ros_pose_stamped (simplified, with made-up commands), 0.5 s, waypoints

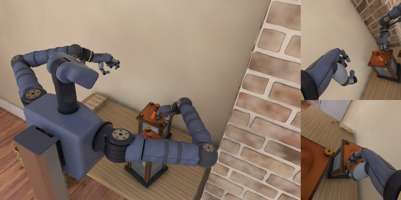R 490 -208 1072, 1 5 -100, 34 94 5, 17, tips 15 31 124, 24 63 125, 6 64 125, -10 41 63, -21 39 57. L 479 115 1282, 33 -34 -88, -62 63 -47, 18, tips 17 -24 106, 17 -70 108, 6 -44 74, -10 -40 66, -21 -39 60. Base. Camera -450 -606 1994, 71 36 -61, 51 -86 7
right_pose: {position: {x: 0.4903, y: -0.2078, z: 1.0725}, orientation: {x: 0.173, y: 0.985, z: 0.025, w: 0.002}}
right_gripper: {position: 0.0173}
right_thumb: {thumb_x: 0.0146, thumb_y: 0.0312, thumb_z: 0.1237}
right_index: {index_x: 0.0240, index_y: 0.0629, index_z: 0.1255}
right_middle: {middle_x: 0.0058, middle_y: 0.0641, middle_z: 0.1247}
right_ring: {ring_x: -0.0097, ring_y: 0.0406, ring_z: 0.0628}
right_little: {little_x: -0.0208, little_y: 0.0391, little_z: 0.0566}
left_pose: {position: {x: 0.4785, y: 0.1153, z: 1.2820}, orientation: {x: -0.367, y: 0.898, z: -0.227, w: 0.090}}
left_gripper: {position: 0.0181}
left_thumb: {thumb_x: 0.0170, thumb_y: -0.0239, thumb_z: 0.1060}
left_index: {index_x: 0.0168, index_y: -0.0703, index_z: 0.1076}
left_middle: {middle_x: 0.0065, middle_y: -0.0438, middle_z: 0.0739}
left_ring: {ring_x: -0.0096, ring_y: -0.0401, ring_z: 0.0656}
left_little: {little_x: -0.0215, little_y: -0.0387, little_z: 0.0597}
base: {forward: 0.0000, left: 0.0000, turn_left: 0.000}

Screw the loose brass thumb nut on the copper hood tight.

right_pose: {position: {x: 0.4892, y: -0.2070, z: 1.0725}, orientation: {x: 0.528, y: 0.849, z: 0.021, w: 0.013}}
right_gripper: {position: 0.0032}
right_thumb: {thumb_x: 0.0172, thumb_y: 0.0448, thumb_z: 0.1198}
right_index: {index_x: 0.0225, index_y: 0.0534, index_z: 0.1225}
right_middle: {middle_x: 0.0062, middle_y: 0.0562, middle_z: 0.1221}
right_ring: {ring_x: -0.0096, ring_y: 0.0414, ring_z: 0.0574}
right_little: {little_x: -0.0205, little_y: 0.0391, little_z: 0.0528}
left_pose: {position: {x: 0.4795, y: 0.1157, z: 1.2816}, orientation: {x: -0.368, y: 0.897, z: -0.227, w: 0.090}}
left_gripper: {position: 0.0180}
left_thumb: {thumb_x: 0.0170, thumb_y: -0.0233, thumb_z: 0.1062}
left_index: {index_x: 0.0167, index_y: -0.0706, index_z: 0.1076}
left_middle: {middle_x: 0.0065, middle_y: -0.0434, middle_z: 0.0738}
left_ring: {ring_x: -0.0096, ring_y: -0.0401, ring_z: 0.0657}
left_little: {little_x: -0.0209, little_y: -0.0389, little_z: 0.0592}
